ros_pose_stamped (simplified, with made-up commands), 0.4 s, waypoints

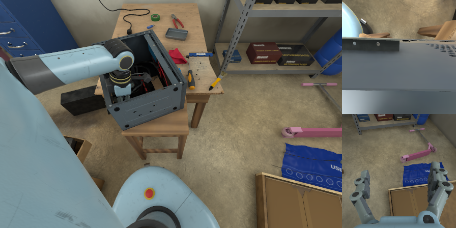R 526 -268 615, 83 21 -52, 36 -91 21, 104. L 222 414 495, -21 9 -97, 38 93 1, 9. Camera 127 47 980, 36 36 -86, 70 -71 0
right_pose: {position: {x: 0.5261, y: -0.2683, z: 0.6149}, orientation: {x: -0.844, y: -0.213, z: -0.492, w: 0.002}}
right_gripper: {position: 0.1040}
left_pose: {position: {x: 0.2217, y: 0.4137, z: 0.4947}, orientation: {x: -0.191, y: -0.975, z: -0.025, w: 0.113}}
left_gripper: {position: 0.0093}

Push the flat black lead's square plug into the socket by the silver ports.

right_pose: {position: {x: 0.5262, y: -0.2680, z: 0.6148}, orientation: {x: -0.844, y: -0.213, z: -0.492, w: 0.002}}
left_pose: {position: {x: 0.2219, y: 0.4138, z: 0.4906}, orientation: {x: -0.191, y: -0.975, z: -0.025, w: 0.113}}
left_gripper: {position: 0.0052}
